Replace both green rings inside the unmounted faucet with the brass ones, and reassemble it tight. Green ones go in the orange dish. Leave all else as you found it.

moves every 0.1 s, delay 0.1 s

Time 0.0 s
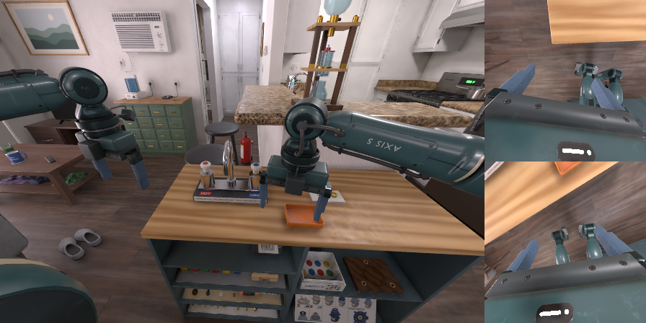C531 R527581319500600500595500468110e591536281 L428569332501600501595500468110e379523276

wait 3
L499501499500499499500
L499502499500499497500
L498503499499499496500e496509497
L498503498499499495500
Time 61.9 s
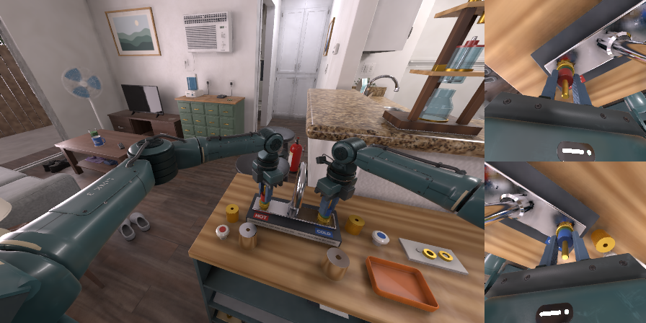C531 R568610345500600500590500544027e599551277 L521608361501600500544499410027e453550327

hold
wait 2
R500491500e500491501 L500491500
R502484497 L497484502
R511488484 L482488510e487492501
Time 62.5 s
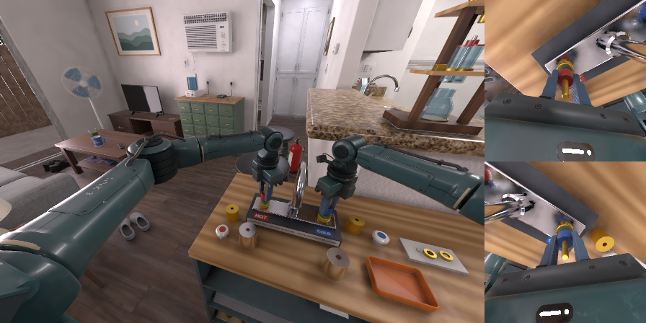C531 R568607345500600500590500544027e599549277 L520606361501600500544499410027e453549326

R521502468 L466501518e476497501
R527517461 L458515522e472506500
R526527461 L458526522e474511499
R523534465 L462534520
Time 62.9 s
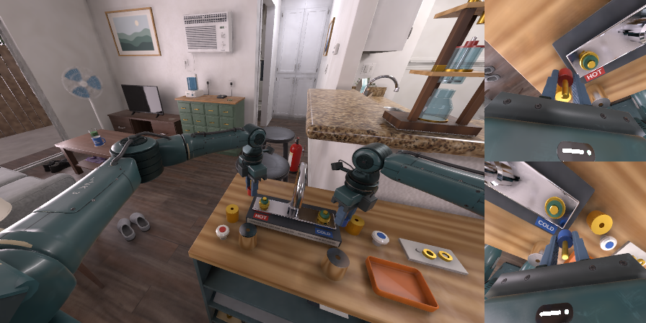C531 R576610332500600501590500544027e610549268 L507608368501600500544499410027e445549327

R519538470499500500500 L467538517
R511531483 L480532510
R504523494 L493524504
R500515500 L500515500
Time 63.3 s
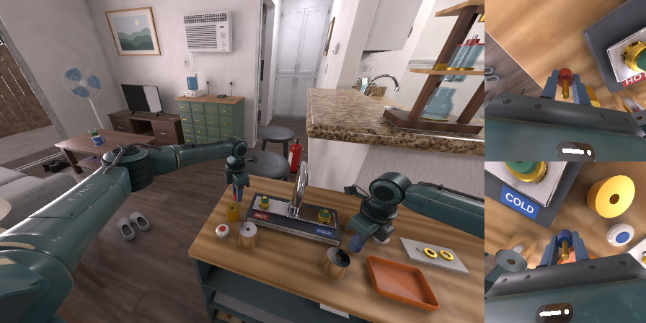C531 R583623322500600500590500544027e619555258 L496621374501600500544499410027e438555326

R500509500 L501509500
R500504500
hold
hold
R500500500
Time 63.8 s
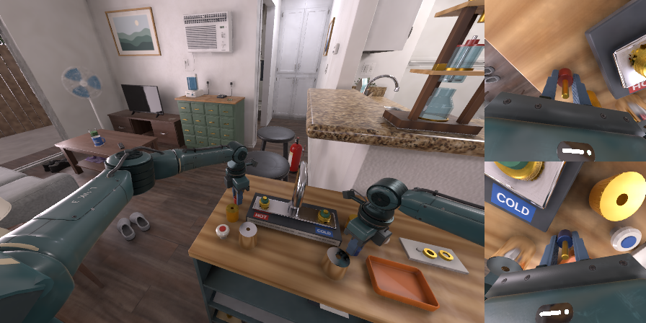C531 R583625322500600500590500545027e618556258 L496624374501600500544500410027e439557326

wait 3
R500500501500500500514 L500502500500500500514
hold
hold
R500500500
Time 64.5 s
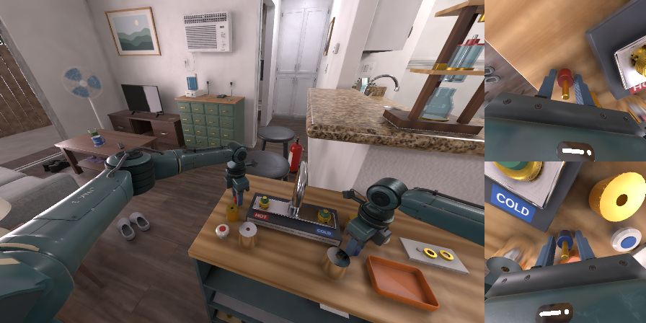C531 R583625322500600500590500544041e618556258 L496625374501600500544499410040e439557326

L500493500
R500498500 L500479500
R501496500 L500466501
R501494500 L500462500
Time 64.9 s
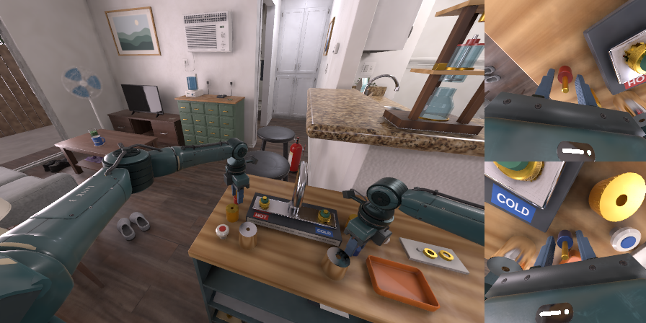C531 R583625322500600500590500545041e618556258 L496619374501600500544500410041e438556326

R500495499 L500463500
R499495500 L500463500
R498491503e500499499 L505466498e503482500
R493479511e494491510 L516475492e508485501
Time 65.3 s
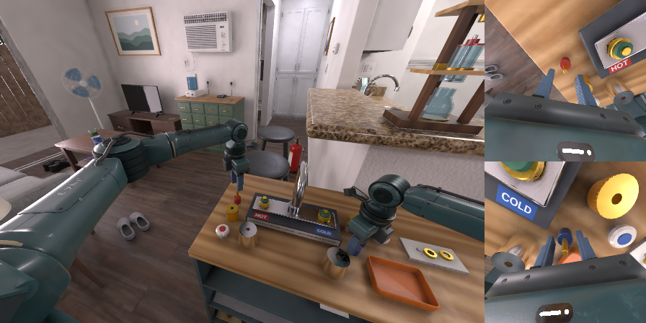C531 R583623322500600500590500544041e619556258 L496604374501600500544500410041e437549326

R487472519500500500493 L527486486500500500493
R482471527 L533498482
R479475531 L534506482
R478480533 L534511481
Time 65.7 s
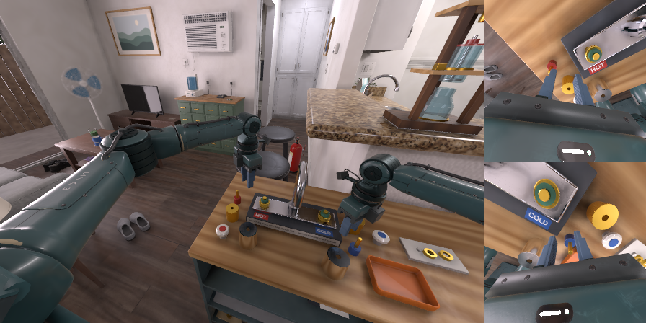C531 R578613330500600500590500544034e614552264 L505599369501600500544500410034e442545327

R479484532 L532512483
R482490527500500500500 L527511486
R487495520 L519509490
R493498511 L509505495
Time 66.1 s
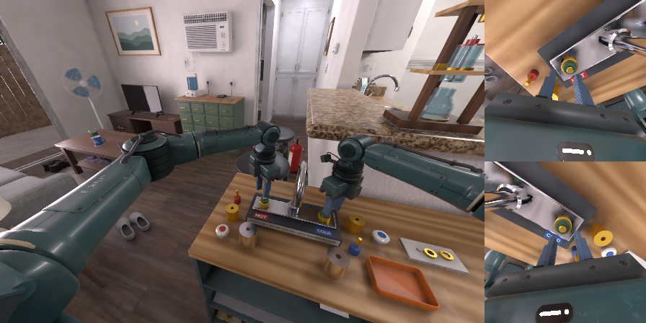C531 R569606343500600499590501544034e602549275 L519604362501600500544500410034e451548327

hold
R500500500
hold
hold
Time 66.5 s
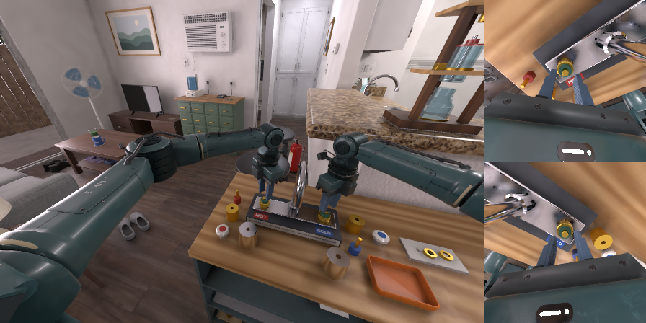C531 R568606345500600500590500544034e599549277 L521604361501600500544500410034e453549327

R499504500 L500504500e501497501
R499509499 L501508500e503500500
R499514500 L501513500
R500517500 L500517500500500501500
R500516500 L499516500
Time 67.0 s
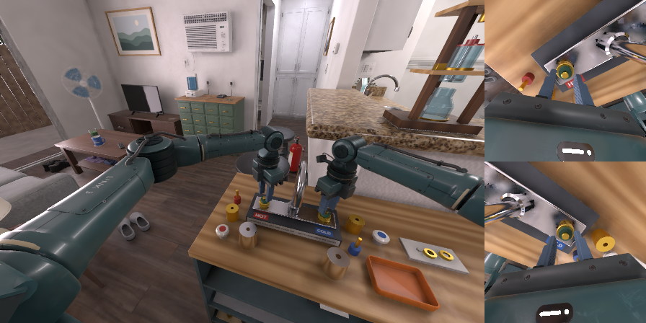C531 R568609345500600500590500544034e599551277 L521607361501600500544499410034e453549327

R500512500 L500512500500500500500
R500506500 L500506500
R500505500
Re501498499
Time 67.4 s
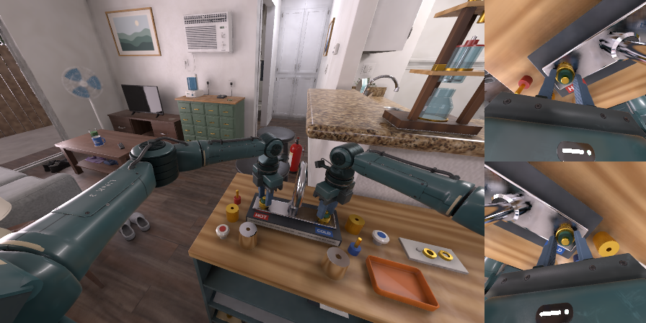C531 R568613345500600500590500544034e599553277 L521612361501600501544500410034e454551327

hold
hold
R500502500 L500502500
R500500500499500501466 L500500500499500500466
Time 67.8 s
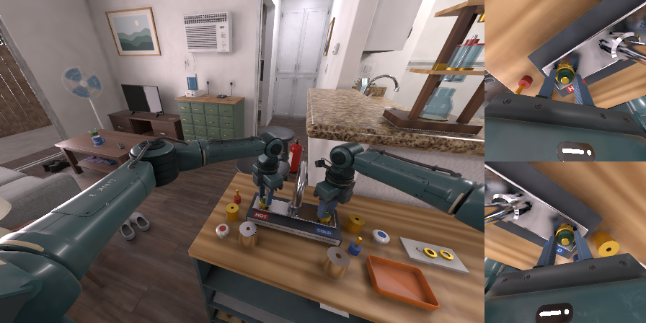C531 R568613345500600500590500544034e599551277 L521611361501600501544500410034e454551327

L500499500
hold
hold
R500500500
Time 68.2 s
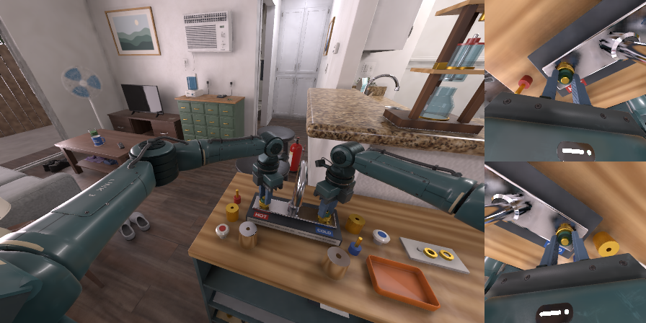C531 R568613345499600500590501544026e599551277 L521611361501600500544500410026e454551327

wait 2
R500479500e501487500 L500480500e500486500
R502462497e505479498 L500462500
R512464485e518481486 L497461494
R524485470e531493476 L494479488
